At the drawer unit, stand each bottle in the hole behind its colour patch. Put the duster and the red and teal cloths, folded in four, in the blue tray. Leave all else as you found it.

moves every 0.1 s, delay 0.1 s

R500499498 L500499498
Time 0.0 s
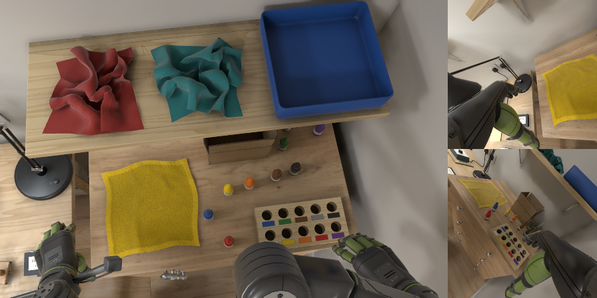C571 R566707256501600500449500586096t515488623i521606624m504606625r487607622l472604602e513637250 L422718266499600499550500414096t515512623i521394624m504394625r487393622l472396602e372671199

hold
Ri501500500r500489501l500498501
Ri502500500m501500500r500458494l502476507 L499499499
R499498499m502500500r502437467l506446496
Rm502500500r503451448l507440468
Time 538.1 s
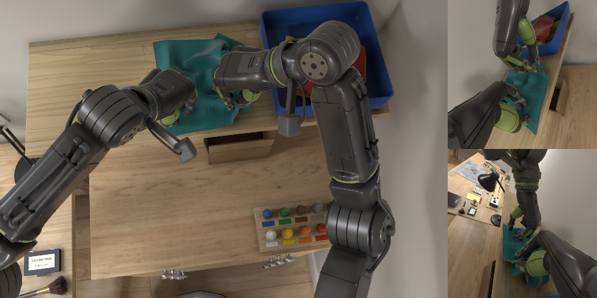C571 R503657327495600502405495530000t514538625i525548625m507552626r490543556l478542551e554660273 L478666324498600503449502414015t515468624i524438626m506438625r490460566l479461560e416639248

L501500489498493499500
L502500489499493499500
L502500491499493499500
L501500492499494499500
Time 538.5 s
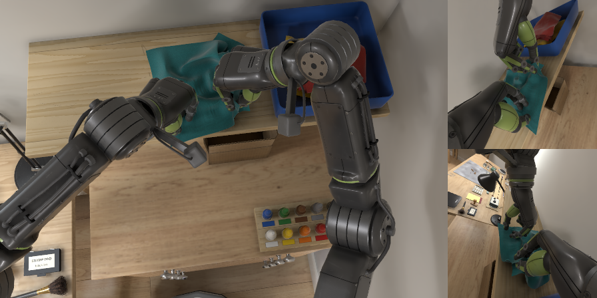C571 R503657327495600502405495530000t514538625i525548625m507552626r490543556l478542551e554660273 L479666320499600501458501409015t515468625i524438626m506438625r490460566l479461560e414637247

L501500493499495499500
L500500494499496499500m500500501
L500500495
L499500496500499500500
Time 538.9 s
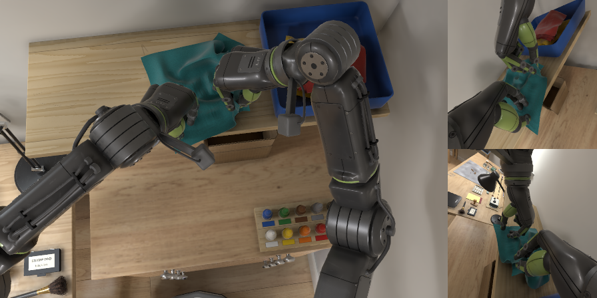C571 R503657327495600502405495530000t514538625i525548625m507552626r490543556l478542551e554660273 L479666318500600500464500407015t516468625i524438626m506439625r490460566l479461560e413636247

L499500497500499500500t500501500
Lt499500500
Lt499498500
hold
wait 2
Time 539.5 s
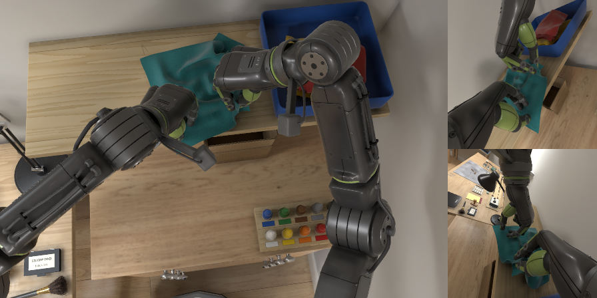C571 R503657327495600502405495530000t514538625i525548625m507552626r490543556l478542551e554660273 L479666318500600500466500406014t515468625i524438626m506439625r490460566l479461560e413636246

L499498498501500499500t500509499i500492500m499490500
L499496497503500499500t500514499i500489500m499486500
L499492496505500498500t500510500m499486500
L499489495506501498500t500504500m500496500
L498487494509500497500m501501500
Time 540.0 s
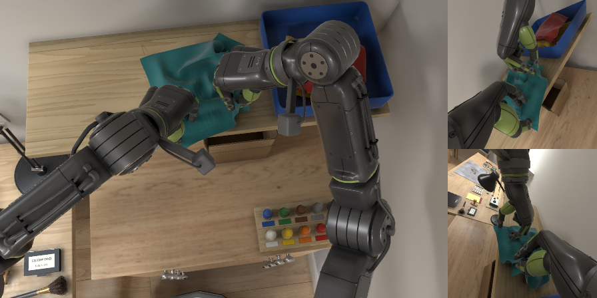C571 R503657327495600502405495530000t514538625i525548625m507552626r490543556l478542551e554660273 L480665317502600504466504406037t515479624i524429626m505426625r490460566l479461560e411635246

L498489492511500496500t500499500m501503500
L497492489511500496500
L496496488511499496500
L496498487512499496500
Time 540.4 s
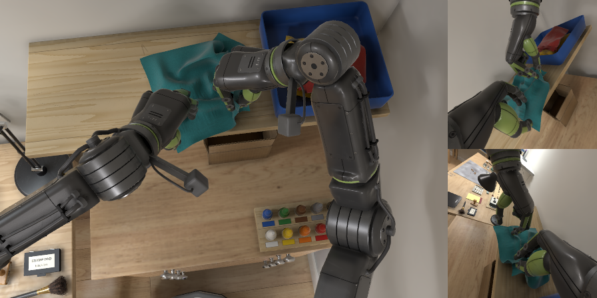C571 R503657327495600502405495530000t514538625i525548625m507552626r490543556l478542551e554660273 L479661315507598519466520408037t515479624i524427626m506427625r490460566l479461560e403634244

L497498487512499496500
L497498487511499496500
L497498487511499495500e485500494
L497499487511499496500
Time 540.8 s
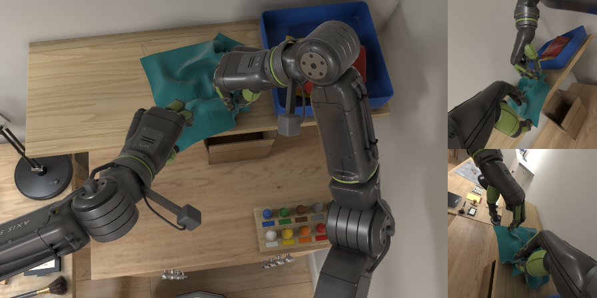C571 R503657327495600502405495530000t514538625i525548625m507552626r490543556l478542551e554660273 L478660311512593536469538413036t515479624i524427626m506427625r490460566l479461560e395634241

L496499487512499496500
L496500488511499496500
L496500488511499496500
L497500488512499496500
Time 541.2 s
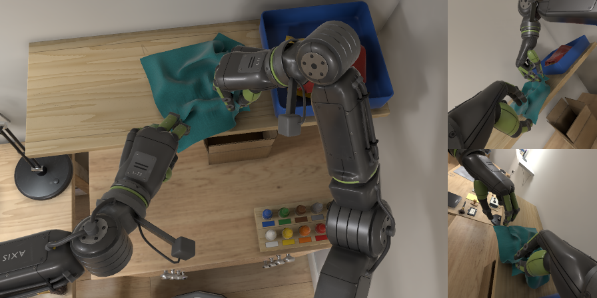C571 R503657327495600502405495530000t514538625i525548625m507552626r490543556l478542551e554660273 L477660307517584551473554420036t515479624i524427626m506428625r490460566l479461560e389635239

L497501489512499496500
L497503490512499496500
L497507492511499496500e496516504
L497509493511499496500e497517504
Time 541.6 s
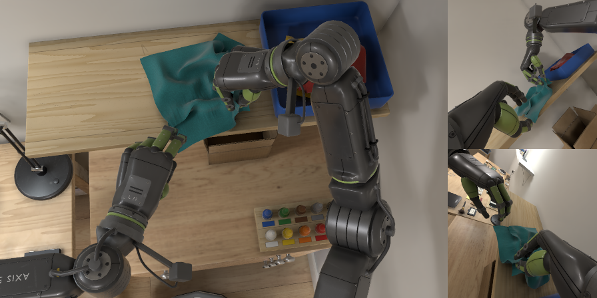C571 R503657327495600502405495530000t514538625i525548625m507552626r490543556l478542551e554660273 L477660303521572566478569431036t515479624i524427626m506428625r490460566l479461560e385641239

L498510493512499496500e497519505
L498510493512499496500e498523506
L498509494512499496500e499523506
L497510494511499497500
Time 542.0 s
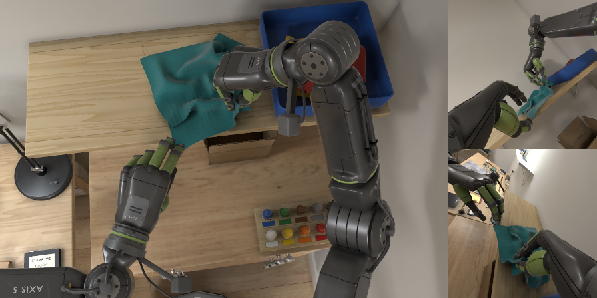C571 R503657327495600502405495530000t514538625i525548625m507552626r490543556l478542551e554660273 L476664301524558578483581444036t515479624i524427626m506428625r490460566l479461560e384649241

L498508495510500497500
L500508499509500497500
L501507505507499498500
L501505507504500499500
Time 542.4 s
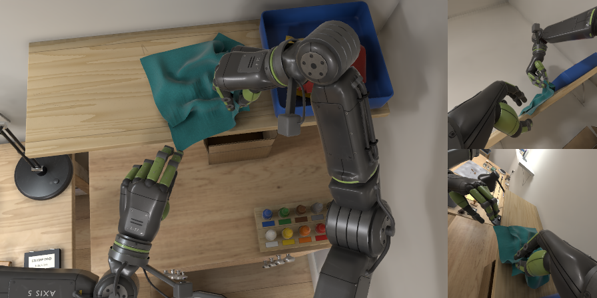C571 R503657327495600502405495530000t514538625i525548625m507552626r490543556l478542551e554660273 L476668300526545586487589457036t515479624i524427626m506428625r490460566l479461560e384657243

L501503505
L500501502501500500500
hold
hold
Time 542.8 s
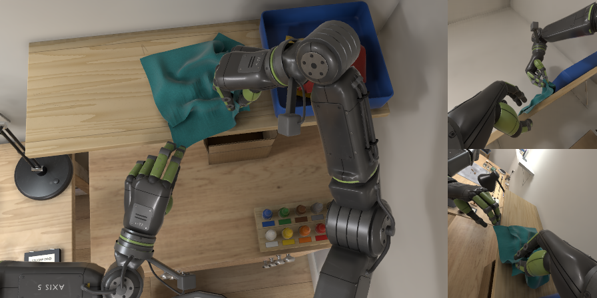C571 R503657327495600502405495530000t514538625i525548625m507552626r490543556l478542551e554660273 L477669303526541587488591460036t515479624i524427626m506428625r490460566l479461560e385661244

hold
L500499500t500495500i500506500m500505500
L500499503
L500499506t500495500i500506500m500505500
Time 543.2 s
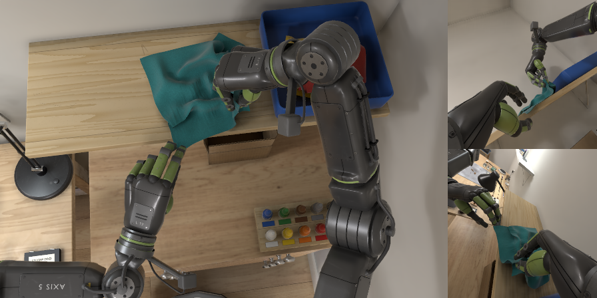C571 R503657327495600502405495530000t514538625i525548625m507552626r490543556l478542551e554660273 L477669303526541587488591461031t515476624i524431626m506430626r490460566l479461560e385661244

L500499508t500497499i500503499m500502499e503498501
L501499508t501490497i499506498m500505498r500500498l500500498
L500498507t500498500i500502500m500502500r500500499l501500500
L500498505t500494499i500504500m500504500r500500498l500500499
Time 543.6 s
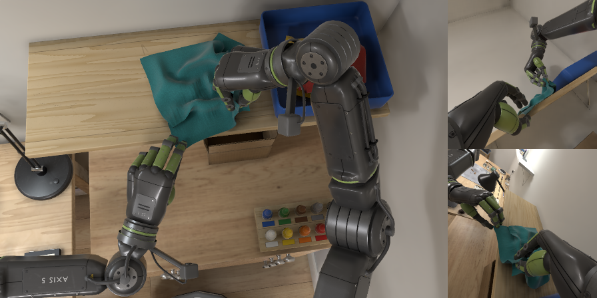C571 R503657327495600502405495530000t514538625i525548625m507552626r490543556l478542551e554660273 L478669307526541587488591461017t516468623i523437624m506436624r490460565l479461559e386660245

L500499503t500489497i500506498m500506498r500500497l500500497
Lt499503501i500497500m500498500r500500501l500500501
Lm500496501
Ll500500502
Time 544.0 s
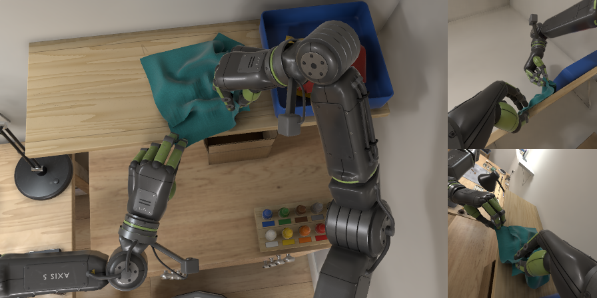C571 R503657327495600502405495530000t514538625i525548625m507552626r490543556l478542551e554660273 L478669309526541587488591461013t515466623i523438624m506437624r490460564l479461558e387660245

Lr500500501
hold
Lt500494500i500504500m500504500
Lt500495500
Lt500495500i500504500m500504500
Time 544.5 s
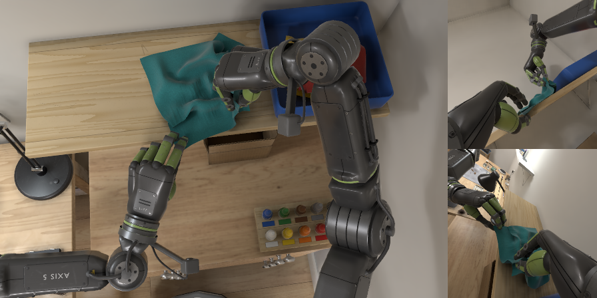C571 R503657327495600502405495530000t514538625i525548625m507552626r490543556l478542551e554660273 L478669309526541587488591461016t515468624i523437625m506437625r490460566l478461559e387660245

Lt500496500i500504500m500504500
Lt500496500i500504500m500504500
Lt500496500i500504500m500505500
Lt500496500i500504500m500505500
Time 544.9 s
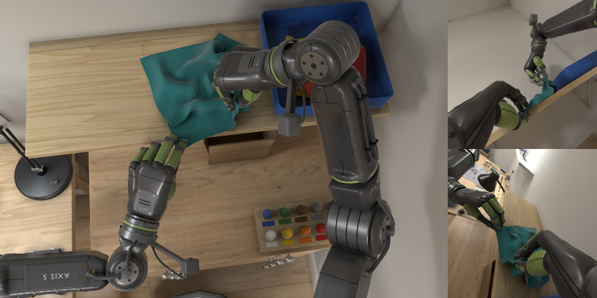C571 R503657327495600502405495530000t514538625i525548625m507552626r490543556l478542551e554660273 L478669309526541587488591461006t515463624i523442625m506442625r490460566l478461559e387660245

Lt500496500i500504500m500505500
Lt500495500i500504500m500505500
Lt500495500i500505500m500505500
Lt500494500i500505500m500506500
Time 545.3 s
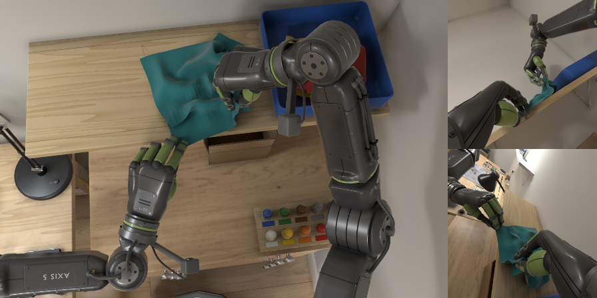C571 R503657327495600502405495530000t514538625i525548625m507552626r490543556l478542551e554660273 L478669309526541587488591461000t515460625i524446626m507447626r490460566l478461559e387660245

Lt500493499i500506499m500507499
Lt500493498i499503499m499505498
Lt501485496i498507498m499509496r500500499l501500499
Lt501479493i497509496m498511494r500500497l501500497
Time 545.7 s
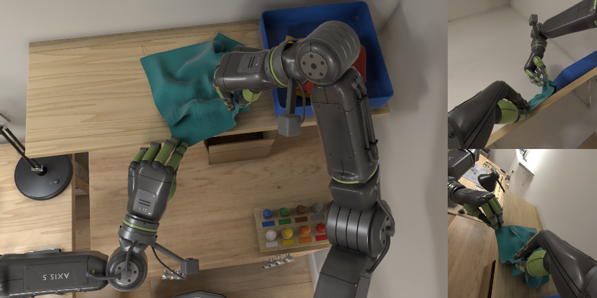C571 R503657327495600502405495530000t514538625i525548625m507552626r490543556l478542551e554660273 L478669309526541587488591461000t515460626i524449626m507448627r490460566l478461559e387660245

L499499499500499499500t501478493i497510496m498512494
Li497510496r500500497l501500497
L499500499500500500500r500500497
Lt502480493l500500498
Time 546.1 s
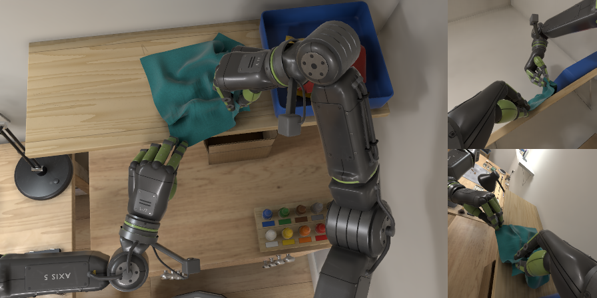C571 R503657327495600502405495530000t514538625i525548625m507552626r490543556l478542551e554660273 L478669309526541588489591461000t515458626i524449626m505449627r490460562l479461556e387661245

Lr500500497l500500498
Ll500500498
Lr500499497l500499498
hold
